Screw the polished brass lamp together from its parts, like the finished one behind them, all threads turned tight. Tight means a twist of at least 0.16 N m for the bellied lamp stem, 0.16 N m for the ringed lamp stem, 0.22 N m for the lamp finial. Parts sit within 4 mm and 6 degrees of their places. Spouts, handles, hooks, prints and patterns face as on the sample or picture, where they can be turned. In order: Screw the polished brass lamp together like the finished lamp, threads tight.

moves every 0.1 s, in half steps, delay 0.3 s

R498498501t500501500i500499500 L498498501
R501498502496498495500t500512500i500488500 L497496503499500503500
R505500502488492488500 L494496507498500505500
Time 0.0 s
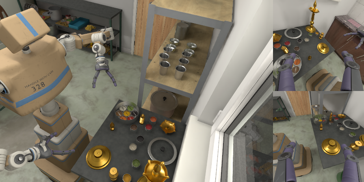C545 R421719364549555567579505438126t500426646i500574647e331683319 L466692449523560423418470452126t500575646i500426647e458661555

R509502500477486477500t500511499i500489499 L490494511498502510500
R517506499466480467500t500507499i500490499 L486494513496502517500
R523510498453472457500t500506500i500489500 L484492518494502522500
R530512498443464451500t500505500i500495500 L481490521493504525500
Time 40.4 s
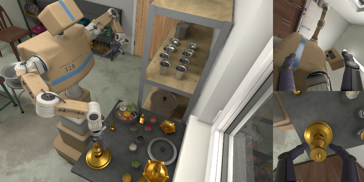C545 R464745377500600500574500433060t500462646i500538646e414656377 L460679529450479416552415490126t500575646i500426647e457655625

R534502542493394479500
R531508541489394481500
R534508542484394479500
R532514543481392478500
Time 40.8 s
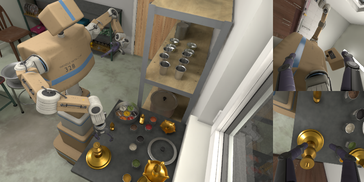C545 R472744387513599502599487503060t500462646i500538646e414653377 L460680530450479416553416490126t500575646i500426647e457655625

R528514540479396477500e511498510
R530514539474396476500e515494515
R531514541472398475500
R531514541469400474500e514520511
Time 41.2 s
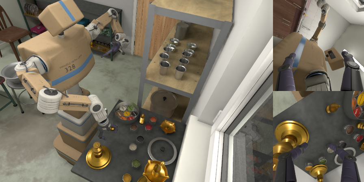C545 R480746396525597505566479573060t500462646i500538646e416652379 L460680530450479416552415490126t500575646i500426647e457655625

R530512539465400474500e509530505
R531512541462400473500e512528508
R531512541457402473500e515526513 Le504502498
R531510541455404472500e513526514 Le502504499
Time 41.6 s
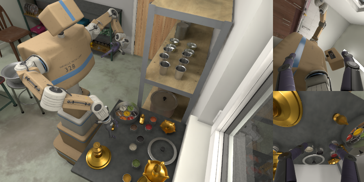C545 R488750405537593508495493600060t500462646i500538646e419655382 L460680530450479416553416490126t500575646i500426647e457655625

R532506543452404471500e514522516
R530504544450408470500e514520518
R530502544445408470500e515522520
R531498545442410469500e516518521
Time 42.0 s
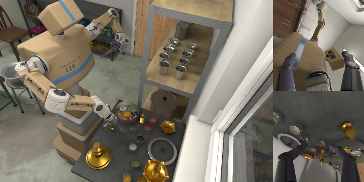C545 R496752414548587510433529569060t500462646i500538646e422659385 L460680530450479416553415490126t500575646i500426647e457655625

R531494545441412469500e517518523
R527488543438416468500e513514519
R525478542434416468500e513508519
R521472539431420467500e507504512
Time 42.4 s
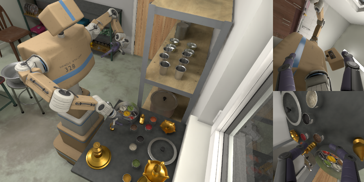C545 R503753424559580512420559499060t500462646i500538646e425663389 L460680530450479416553416490126t500575646i500426647e457655625

R521466539431424467500e507502512
R521466537428424466500e507502512
R520474535434434468500e509504516
R520486531440444472500e511510519
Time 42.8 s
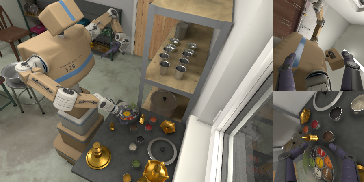C545 R509748432569571514456556430060t500462646i500538646e427664392 L460680530450479416552415490126t500575646i500426647e457655625

R516502521449456479500
R512512512460466483500
R506510504473478488500
R501508502483486492500
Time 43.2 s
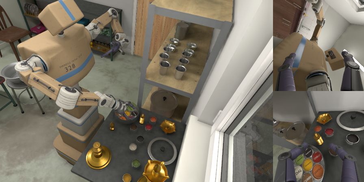C545 R514744440576563515504519402060t500462646i500538646e429665396 L460680530450479416553416490126t500575646i500426647e458655625

hold
R497498499499498498500
hold
hold
